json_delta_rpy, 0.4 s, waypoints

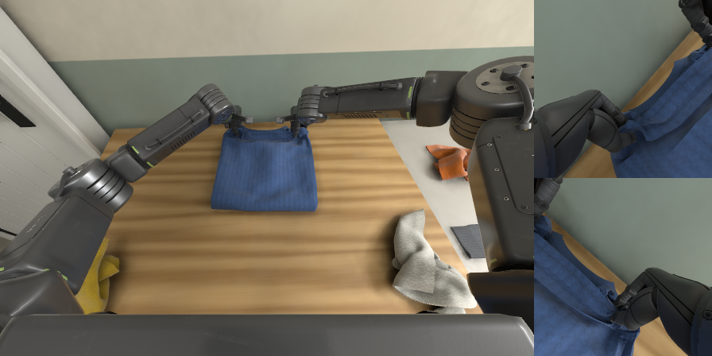R 646 -91 177, 7 0 -100, 100 6 7, 4, tips 12 22 105, 19 38 104, 4 38 106, -11 39 102, -23 40 92. L 649 96 177, 7 -1 -100, -99 12 -7, 3, tips 14 -22 104, 17 -38 104, 3 -38 105, -11 -39 102, -23 -40 92. Base. Head 0 54. Camera 128 0 638, 58 0 -82, 0 -100 0

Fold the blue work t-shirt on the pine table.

{"right": {"position": {"x": -3.6, "y": -0.7, "z": 24.6}, "rotation": {"roll": 0.2, "pitch": -4.0, "yaw": 0.0}, "grip": 0.00, "thumb": {"thumb_x": 0.9, "thumb_y": 13.9, "thumb_z": -3.3}, "index": {"index_x": -1.4, "index_y": -4.9, "index_z": -1.6}, "middle": {"middle_x": 0.3, "middle_y": -4.1, "middle_z": -2.1}, "ring": {"ring_x": 0.2, "ring_y": 0.3, "ring_z": 0.2}, "little": {"little_x": 0.2, "little_y": 0.8, "little_z": 0.0}}, "left": {"position": {"x": -2.9, "y": 0.0, "z": 25.3}, "rotation": {"roll": -0.7, "pitch": -4.0, "yaw": 0.0}, "grip": 0.00, "thumb": {"thumb_x": -0.1, "thumb_y": -10.2, "thumb_z": -2.3}, "index": {"index_x": -0.6, "index_y": 5.2, "index_z": -1.8}, "middle": {"middle_x": 0.6, "middle_y": 2.9, "middle_z": -1.5}, "ring": {"ring_x": 0.1, "ring_y": -0.1, "ring_z": 0.0}, "little": {"little_x": 0.1, "little_y": -0.5, "little_z": 0.0}}, "base": {"forward": 0.1, "left": 0.0, "turn_left": 0.0}, "head": {"pan": 0.1, "tilt": 0.0}}
